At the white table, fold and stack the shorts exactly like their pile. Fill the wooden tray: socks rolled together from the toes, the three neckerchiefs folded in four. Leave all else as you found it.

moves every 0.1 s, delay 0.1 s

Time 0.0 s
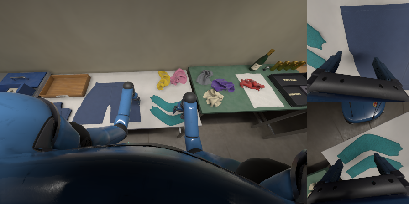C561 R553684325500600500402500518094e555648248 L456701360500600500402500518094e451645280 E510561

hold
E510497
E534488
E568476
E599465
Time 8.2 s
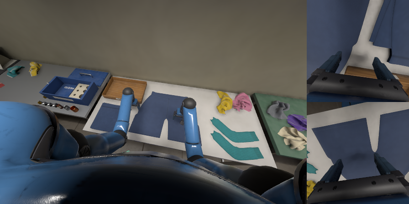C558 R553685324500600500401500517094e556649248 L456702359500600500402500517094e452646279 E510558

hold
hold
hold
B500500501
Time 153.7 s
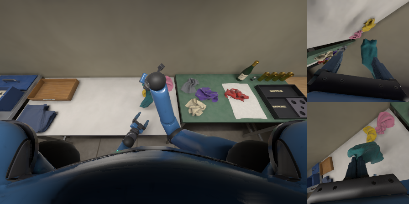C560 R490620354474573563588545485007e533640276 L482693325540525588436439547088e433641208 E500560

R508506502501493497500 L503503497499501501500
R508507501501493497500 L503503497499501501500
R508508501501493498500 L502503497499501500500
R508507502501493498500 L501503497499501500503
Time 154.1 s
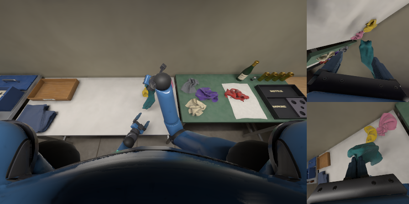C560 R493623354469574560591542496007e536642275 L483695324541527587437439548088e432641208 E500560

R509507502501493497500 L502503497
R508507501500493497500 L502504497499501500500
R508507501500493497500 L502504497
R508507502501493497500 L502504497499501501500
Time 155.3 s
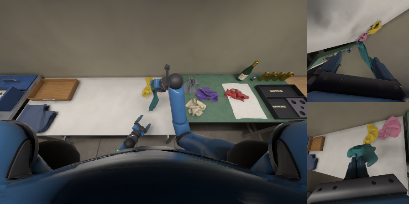C560 R503632356460576551592530526007e544644274 L485700321544531584440440553091e430641209 E500560

R503502501501496499500 L501502499
hold
hold
hold
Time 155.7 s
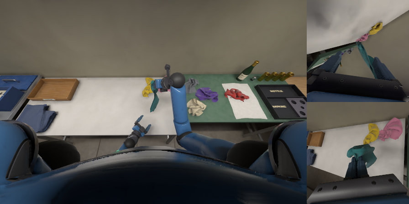C560 R504633357459577550591528532007e545644273 L486701320544532584441440554094e430641209 E500560

hold
hold
hold
hold
hold
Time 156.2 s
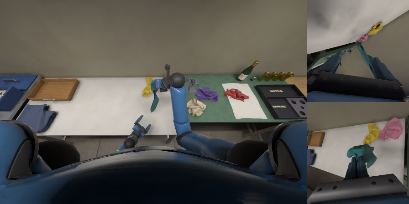C560 R503633357459577550591528531007e545644273 L486701320544532584441440554094e430641209 E500560

hold
hold
hold
hold
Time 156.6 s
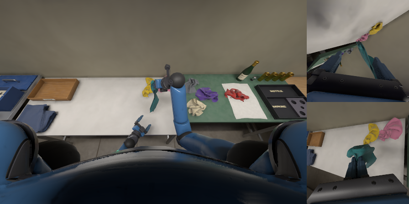C560 R503633357459577550591528531007e545644274 L486701321544532584440440554094e430641209 E500560

hold
hold
hold
hold
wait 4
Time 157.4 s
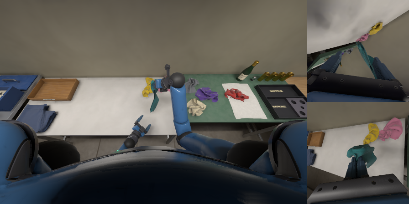C560 R503633357459577550591528531007e545644274 L486701320544532584441440554094e430641209 E500560

hold
L502502503
L503504506
L504505508
L504505508
L504505508
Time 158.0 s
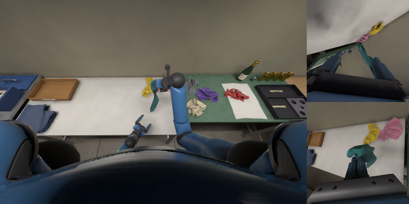C560 R503633357459577550591528531007e545644274 L487703323544532584441440554094e432643212 E500560

L504505508499500501500
L505505510
L506506512
L506506513
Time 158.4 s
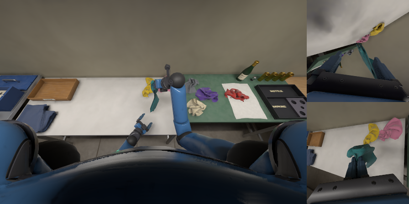C560 R503632357459577550591528531007e545644274 L489705327544533584441440554094e434645217 E500560

L506505513
L507505514
L507505514
L507504514
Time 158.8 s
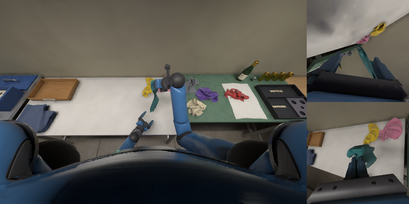C560 R503633357459577550591528531007e545644273 L492708334544533584441440555094e437647223 E500560

L507504514
L507504514
L507503514
L507503514
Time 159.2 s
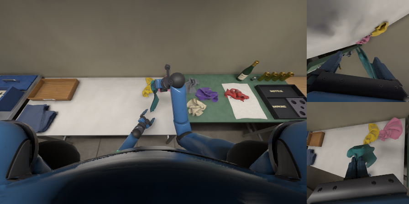C560 R503633357459577550591528531007e545644274 L495709340544533584441440555094e440648230 E500560

L507503514499500500500
L506502512
L504500509
L503501508
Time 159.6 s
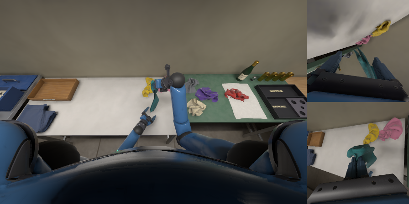C560 R503633357459577550591528531007e545644273 L498710346544533583441441555094e443649235 E500560

L504500509
L504500508
L504501507
L503500505
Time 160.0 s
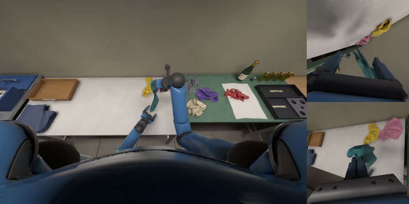C560 R503633357459577550591528531007e545644274 L499711349544533583441441555094e445649239 E500560

hold
hold
L500500499500500500488
hold
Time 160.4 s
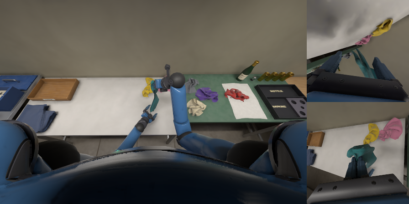C560 R503633357459577550591528531007e545644274 L500711350544533583441441555094e445650239 E500560

hold
hold
hold
hold
L500499500500500500489
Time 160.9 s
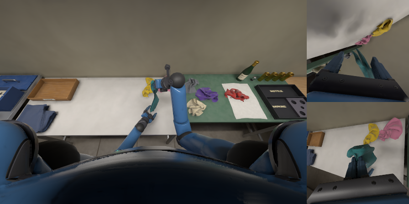C560 R503633357459577550591528531007e545644273 L500711350544533583441441555082e445649239 E500560

hold
hold
L500500500500500500488
hold
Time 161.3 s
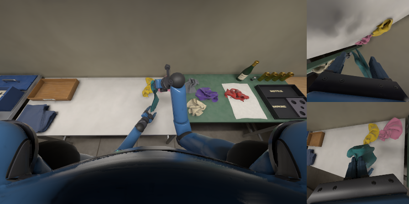C560 R503633357459577550591528531007e545644274 L500711350544533583441441555064e445650239 E500560

hold
hold
L500500500500500500488
hold
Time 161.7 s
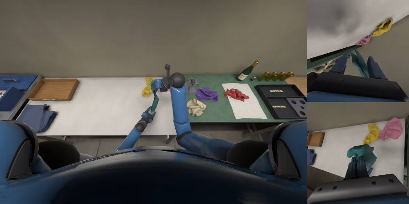C560 R503633357459577550591528531007e545644273 L500711350544533583441441555052e445650239 E500560

L500499500500500500489
hold
hold
hold
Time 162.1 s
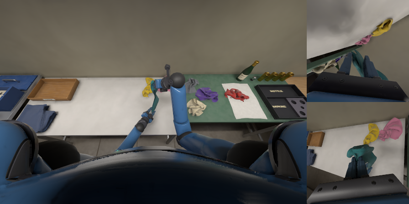C560 R503633357459577550591528531007e545644273 L500711350544534583441441555036e445650239 E500560

L500500499500500500488
hold
hold
hold
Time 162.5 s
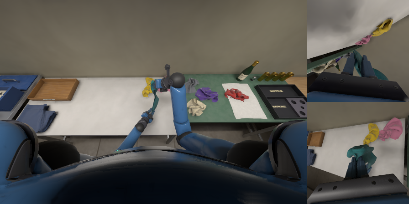C560 R503633357459577550591528531007e545644274 L500711350544534583441441555024e445649239 E500560

L500500500500500500488
hold
hold
hold
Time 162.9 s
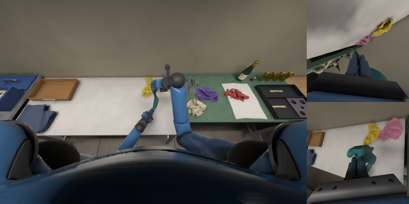C560 R503633357459577550591528531007e545644273 L500711350544534583441441555012e445650239 E500560

L500499500500500500488
hold
hold
hold
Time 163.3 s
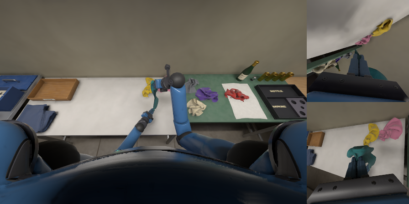C560 R503633357459577550591528531007e545644274 L500711350544534583441441555007e445649239 E500560

hold
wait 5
R502502501 L500500500504503507500
R505504503500501500500 L500500500507506513500
R505503502 L500499500508506515500
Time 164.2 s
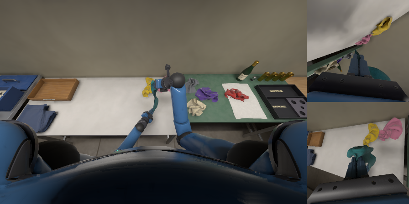C560 R504633357459577550591528531007e545644273 L500711350545534583450433554007e445650239 E500560

R503501500500501501500 L500497500508506515500
R502500499 L500497500508507515500
R502500499499501500500 L500497501508507515500
R502499499499501500500 L500496501508506514500
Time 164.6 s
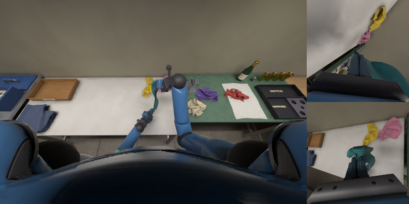C560 R506634357459577550591529529007e546644273 L500710350545534583472417549007e445649239 E500560

R502498499500501501500 L500495501509506514500
R502498498 L500495501509506515500
R502498498500501500500 L500495501509506515500
R501497499500502500500 L501494501509506514500
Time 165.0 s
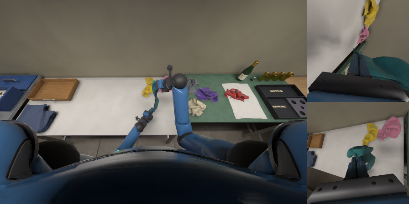C560 R506633357459576550591530528007e546644272 L500708351545533583496408538007e444649239 E500560

R501496499 L500493501509506514500
R501496499500501501500 L500493501509506514500
R501496499 L500493501509506515500
R501495498 L501493502510506515500
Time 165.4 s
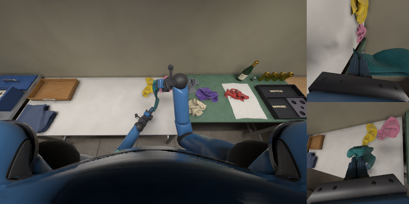C560 R507632356460576551591531526007e546644273 L500705351546531583520405525007e444649238 E500560

R501495498500501500500 L501493502510506514500
R500495498 L500492502509506514500
R499495498499501501500 L500492501509505514500
R499495498 L501492501510505514500
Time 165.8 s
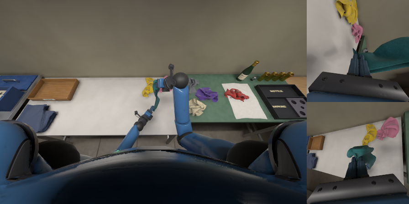C560 R507630355460576551592532525007e545644274 L500702352547529583542410508007e444649237 E500560

R499495498500501501500 L501492501510506515500
R499495498 L501492501510506515500
R499494498500501500500 L500491502510505514500
R499494498500502500500 L500491502510505514500
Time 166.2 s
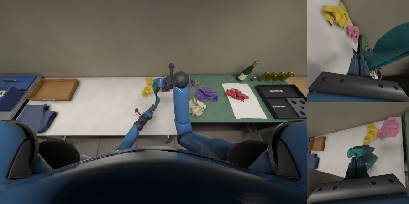C560 R507627355460576552592532523007e545643275 L501698353548527584561421491007e444649237 E500560

R499495498 L501492501509505515500
R500495498500501501500 L501492501509505515500
R500495498 L501492501510505515500
R500495499500501501500 L500493501510505515500
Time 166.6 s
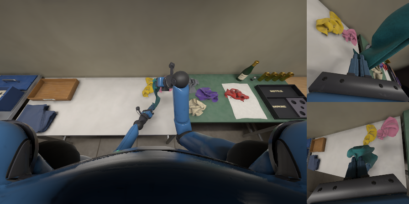C560 R506625354460575552592533522007e545643275 L501695353548526584576440475007e444649236 E500560

R499495499 L500493501510504515500
R499495498500501500500 L501492502510504514500
R499496498 L501492502509505514500
R499496498499501501500 L500493501509505515500
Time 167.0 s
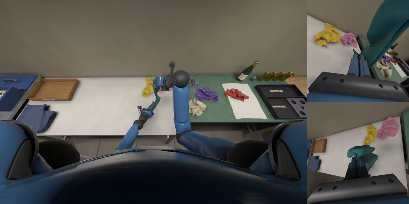C560 R506623353461575553592534520007e544643276 L501692354548524584585462462007e443649236 E500560

R499496498499501501500 L500494501509504515500
R500497499500501500500 L501494501510504515500
R500497499500501500500 L501494501510504515500
R499497498500501501500 L501495500509504515500
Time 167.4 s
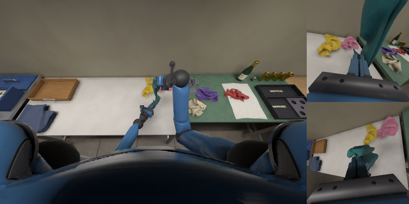C560 R506622353461575553592535518007e543642277 L502690355548523585588489453006e443649236 E500560

R499498498500501501500 L501495500509504515500
L500495501509504516500
R500499499500501500500 L500496501509504516500
R500499499500502501500 L500497501509504515500
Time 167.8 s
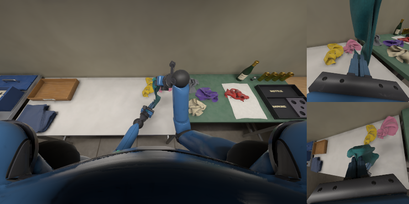C560 R506622352461575553592535517007e543642277 L502688355548523585584516448006e443649236 E500560

L500497500509504515500
R500501499 L500497500509504516500
R500501499500501500500 L500499500508504516500
R500502499500502501500 L500499500508504515500
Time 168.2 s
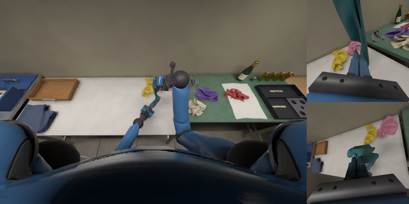C560 R505622352461575554592536515007e543643276 L502687355548523585574542447006e443649235 E500560

R500502499 L500499500508504515500
R500502499 L500500500508504516500
R500503499500501500500 L500500500509504516500
R500503499 L501499500509504516500
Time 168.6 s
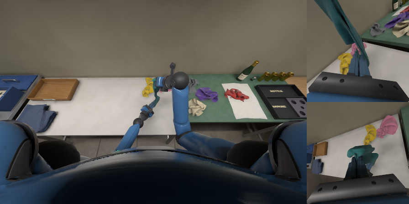C560 R505623352462575555592537514007e544643274 L502687355547523585558565450006e443649235 E500560

R499502499499501501500 L500500500508505516500
R499502499 L500500500508505516500
R500503499500501501500 L500499500508504515500
R500502499500502500500 L500499500508504515500
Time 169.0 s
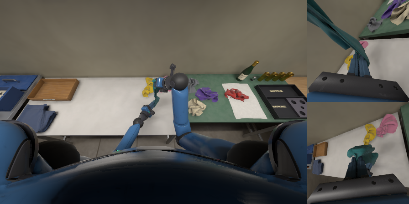C560 R505624351462575555592538512007e544644273 L502687355547524585537582456006e443649235 E500560

R500502499 L500500499508504516500
R500502499499501500500 L500500499508504516500
R500503499 L500500500508504516500
R500503499499501499500 L500500500508504516500
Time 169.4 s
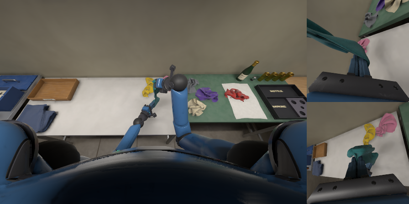C560 R505626351463575555592538510007e544644272 L502687355547525585513593466006e443649235 E500560

R500503499499501499500 L500500500508504515500
R500502499499501500500 L500500500508504515500
R500502499499501500500 L500500500508505516500
R500502499499501500500 L500500500508505516500
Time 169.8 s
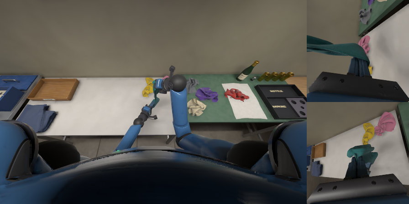C560 R505627351464576554592538508007e544644272 L502687355546525585488597477006e443649235 E500560

R499502499499501500500 L500500500509504516500
R500502499499501500500 L500500500509504516500
R500502499499501499500 L500500499508504516500
R500502499499501499500 L500499499508504516500
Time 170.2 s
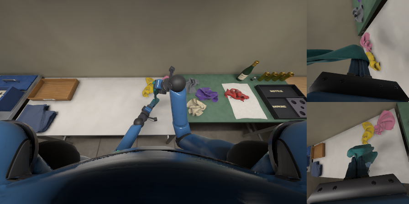C560 R505628350466577553593537506007e543644272 L502687355545526585464593491006e443649235 E500560

R500502499499501500500 L500500500507504514500
L500500500504503509500
hold
hold
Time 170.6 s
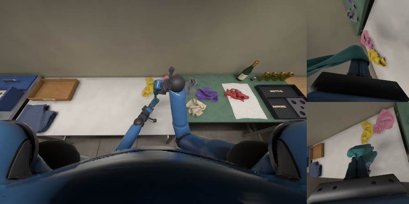C560 R505629350466578553593537505007e543644272 L502687355545526585451587499006e443649235 E500560

hold
hold
hold
hold
R497501495500501500500 L501499500504502507500
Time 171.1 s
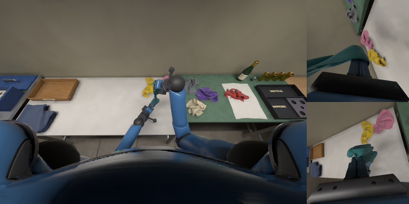C560 R505629350466578553593537505007e543644272 L502687355545526585451587499006e443649235 E500560

R495502490499501500500 L501499500507504514500
R494503487499501499500 L500500500508504516500
R494503487499501499500 L499500500508504516500
R494503487499501500500 L500500500508504516500
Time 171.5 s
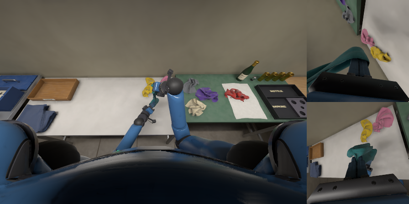C560 R503630345468579552593536503007e543645268 L502687355545527585433574512006e443649235 E500560

R495503488499501500500 L500500500508505516500
R494504488499501500500 L500500500508505516500
R494505488499501500500 L500500500508504515500
R495505488499501499500 L500500500508504516500
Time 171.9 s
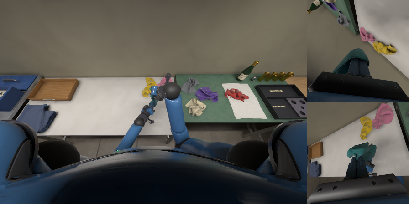C560 R500632340468580552593536501007e543646264 L502687355544527586419554525006e443649235 E500560

R495504489499501500500 L499500500508504516500
R497504493499501500500 L499499500508504516500
R499503498498501500500 L500500500508505516500
R500502500498501500500 L500500500508505516500
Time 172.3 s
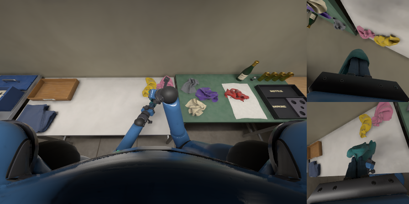C560 R499634337470581551593536499007e543647263 L502687355543527586411529536006e443649236 E500560

R500502500 L500500500508504516500
R500503500499501499500 L500500500508504516500
R500502500 L500500500508504516500
R500502500499501500500 L500500500508505516500
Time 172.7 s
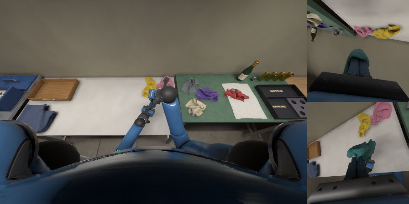C560 R499635337471582550594535497007e543647262 L502687355542527587410502544006e443649235 E500560

R501502500499501500500 L500500500508505516500
R501502500499501500500 L500500500507504515500
R500502500499501500500 L500500500507504515500
R500503500499501499500 L500499500508504516500
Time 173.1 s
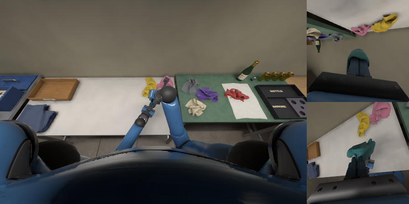C560 R499636337472583549594535495007e543647262 L502687355542527587416476548006e443649235 E500560

R500502500499501499500 L500499500508504516500
R500502499499502500500 L500500500508505516500
R501502499 L500500500508505516500
R501502500499501500500 L499500500508504516500
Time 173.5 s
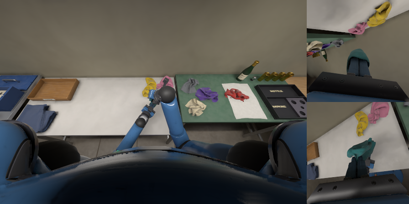C560 R499638337473583548594534493007e543647262 L502687355542526587428450549006e443649235 E500560

R500502500 L500500500508504516500
R500502500499501500500 L500500500507504516500
R500503500499501499500 L500499501507504516500
R500503500499501499500 L499500501508504516500
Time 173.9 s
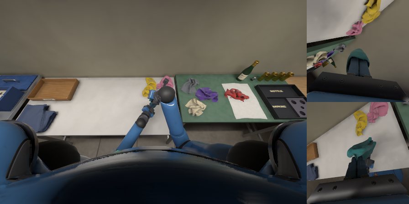C560 R499639337475584548594533491007e543647262 L502687355541527587446430546006e443649235 E500560

R500503500499501500500 L499500500508505516500
R501503500499501500500 L500500500508505516500
R501503500499501500500 L500500500508504516500
R501503500499501500500 L500500500508504516500
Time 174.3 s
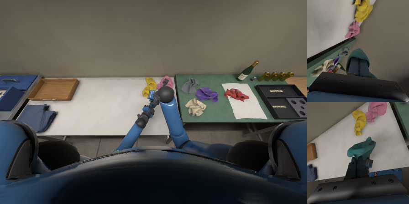C560 R499641338476585547594533489007e543647262 L502687355540526588469414540006e443649236 E500560

R500503500499501500500 L500500500507504516500
R500503500499502500500 L500500500507504516500
R500503500 L500499500508504516500
R501503502499501499500 L499499500508504517500
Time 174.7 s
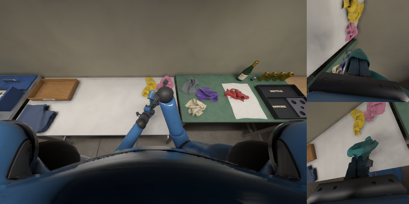C560 R499642338477586546594533487007e543647261 L502687355540525588493405530006e443649236 E500560

R502502503 L500500500508504517500
R502502504499501500500 L500500500508505516500
R502502504499501500500 L500500501507505516500
R502502503499501500500 L500500500507504516500
